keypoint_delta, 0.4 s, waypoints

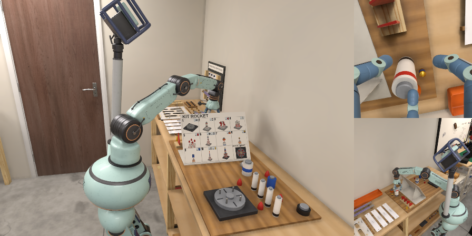R 243 563 1527, -8 100 5, 48 0 88, 66, tips 0 -41 147, 35 20 147, -35 20 147. Base. Camera 1595, 1 34 94, 100 -2 0

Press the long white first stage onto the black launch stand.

R503495499494501498507501500t500500500i500500500m500500500
